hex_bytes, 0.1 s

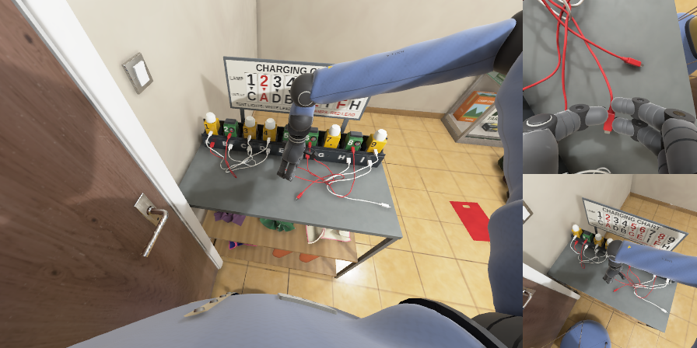R 119 642 507, -2 100 -5, -55 -5 -83, 4, tips 0 -14 158, 15 11 160, -15 14 161. Base. Camera 711, 0 79 62, 100 0 0

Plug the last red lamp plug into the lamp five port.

7807A57A381D80FA25FFF80080D8008008008008007E87F5800800800
